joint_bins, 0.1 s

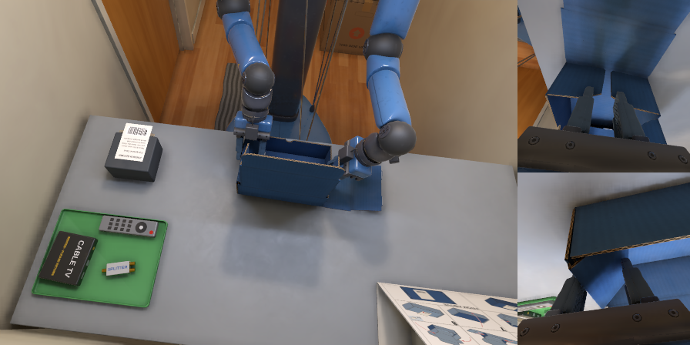R joints -20 -3 110 -10 -79 21, 497 -107 66, 49 -1 -87, 3 100 0, 50. L joints -1 16 91 24 -107 -84, 519 125 82, -3 -39 -92, 100 -3 -2, 30. Torso joints 756. Base. Camera 923 -73 896, -41 0 -91, -11 99 5

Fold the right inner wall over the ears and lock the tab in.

129 131 121 130 128 129 97 128 128 128 128 128 128 92 128 128 128 128
